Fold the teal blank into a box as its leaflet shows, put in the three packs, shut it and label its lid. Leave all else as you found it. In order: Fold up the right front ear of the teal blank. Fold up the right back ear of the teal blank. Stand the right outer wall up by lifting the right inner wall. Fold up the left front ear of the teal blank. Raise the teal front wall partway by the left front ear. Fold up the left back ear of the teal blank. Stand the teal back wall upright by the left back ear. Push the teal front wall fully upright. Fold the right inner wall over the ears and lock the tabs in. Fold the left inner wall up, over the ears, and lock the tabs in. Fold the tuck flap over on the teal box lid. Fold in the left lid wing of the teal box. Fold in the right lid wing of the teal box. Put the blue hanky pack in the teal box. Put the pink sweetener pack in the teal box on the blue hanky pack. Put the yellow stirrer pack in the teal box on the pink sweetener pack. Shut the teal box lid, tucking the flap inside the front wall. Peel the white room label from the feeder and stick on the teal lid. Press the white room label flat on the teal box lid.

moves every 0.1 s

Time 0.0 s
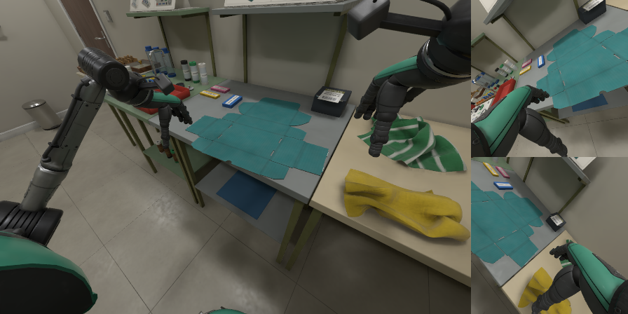C543 R556547316500600500532500595096t515488623i521606624m504606625r487607622l472604602e612526244 L452567353500600500467500406096t515512623i521394624m504394625r488393622l472396602e396569283 E519533

hold
R500497499 L500497500
R500491499e499493498 L500491499e499491499
R500484499501500500500e498486496 L500484499501500500500e498482496
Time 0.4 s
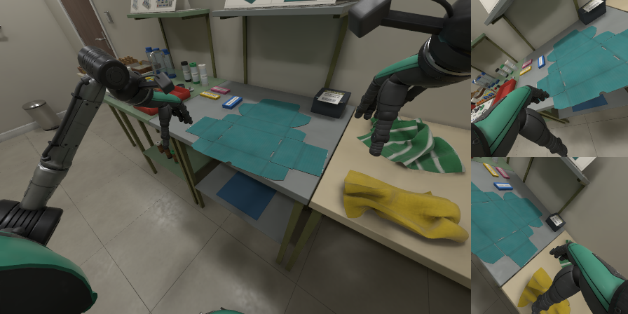C542 R556546317500600500532500595096t515488623i521606624m504606625r487607622l472604602e612527244 L453566354500600500467500406096t515512623i521394624m504394625r488393622l472396602e396570284 E519533

R499478498e497479495 L499477499e498475495
R499475498e496476495 L499475498e499473497
R500473499e496474496 L500473499e500472499
R500476501e496476496 L500476500e500475498
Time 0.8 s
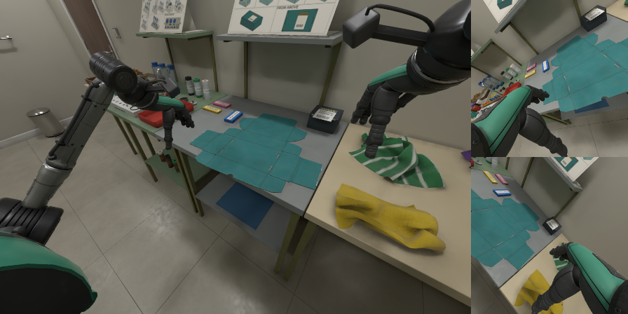C540 R558546321500600500532499595096t515488623i521606624m504606625r487607622l472604602e612528246 L454566358500600501467501406096t515512623i521394624m504394625r488393622l472396602e398570288 E519533

R500479501e497478496 L500480501e500477497
R500480500e497479496 L500480500e500478497
R500480499e497479496 L501479500e501478497
R500480500e497478496 L501480500e500477497
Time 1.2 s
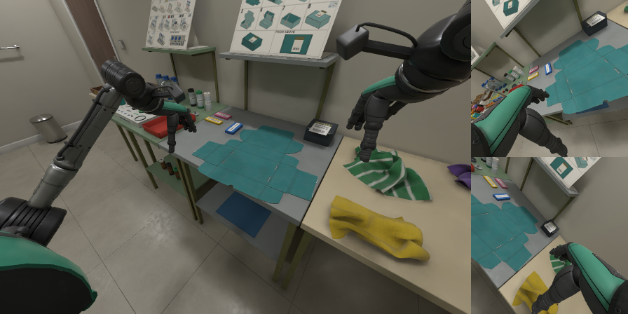C538 R559547324500600500532500595096t515488623i521606624m504606625r487607622l472604602e612529248 L456567362500600500467501406096t515512623i521394624m504394625r488393622l472396602e399570291 E519533

R501480500e497478496 L500480500e500477497
R500482500e498479496 L500481500e500479497
R500481501e497479497 L500480500e501479498
R500480501e497479497 L500481500e500479498
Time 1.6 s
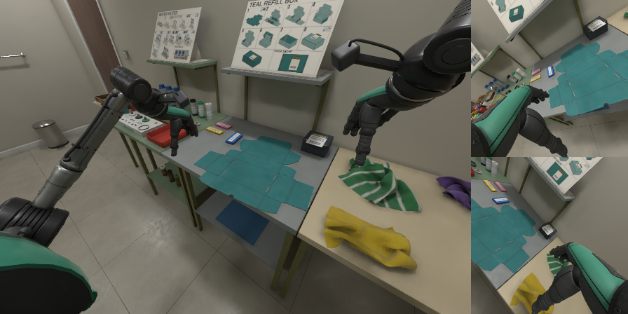C536 R560549328500600500533500595096t515488623i521606624m504606625r487607622l472604602e612530250 L457569365500600500467500406096t515512623i521394624m504394625r487393622l472396602e400570293 E519533

R500482500e498480497 L500483500e500480497
R500483500e498481497 L500483500e500480497
R500485500e498482498 L500485500499500500500e500480497
R500490500499500500500e499485498 L500490500e500483496
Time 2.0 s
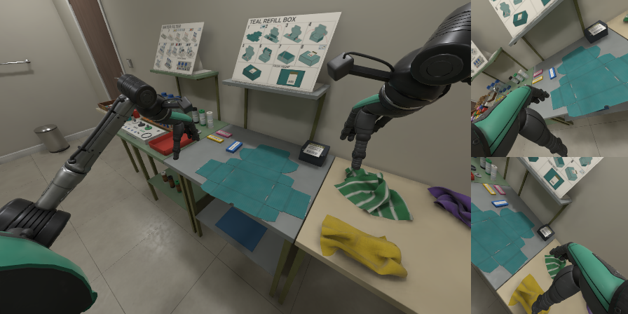C535 R561551330500600500533500594096t515488623i521606624m504606625r487607622l472604602e612531251 L458571368500600500467500406096t515512623i521394624m504394625r488393622l472396602e401571295 E519533

hold
R500500501
hold
L500498501
